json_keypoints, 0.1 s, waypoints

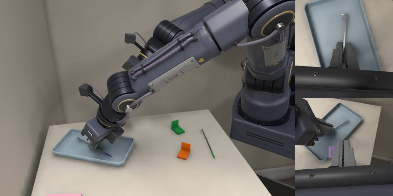R 380 485 113, 31 66 -68, 90 -43 0, 1. L 380 593 20, 52 -1 -85, -1 -100 0, 6. Camera -82 991 471, 52 -72 -47, -82 -58 -2
{"right": {"points": [342.3, 405.4, 195.2, 370.5, 489.1, 113.3, 389.4, 480.1, 113.3]}, "left": {"points": [316.9, 593.3, 122.1, 379.5, 579.7, 19.8, 379.7, 605.6, 19.8]}}

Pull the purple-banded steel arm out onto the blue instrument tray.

{"right": {"points": [342.3, 405.1, 195.4, 371.0, 488.6, 113.5, 389.0, 480.0, 113.5]}, "left": {"points": [315.8, 593.2, 122.1, 379.3, 575.7, 20.4, 379.7, 609.5, 20.4]}}
